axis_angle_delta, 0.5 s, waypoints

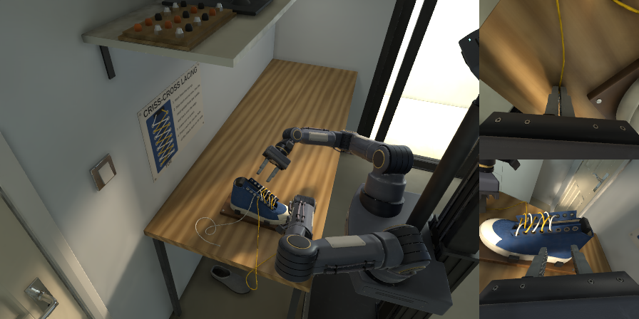R 529 -124 146, 35 84 -41, 83 -7 56, 42. L 350 77 12, 0 0 -100, 63 -78 0, 2. Base. Camera 363 818 1047, 21 -73 -65, -96 -28 0

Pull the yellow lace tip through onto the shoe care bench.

right position: 0.0 0.0 0.1
left position: 1.7 -0.3 5.6; rotation: -0.22 -0.12 0.97 0.7; gripper: 0.3
base: 0.0 0.0 0.0
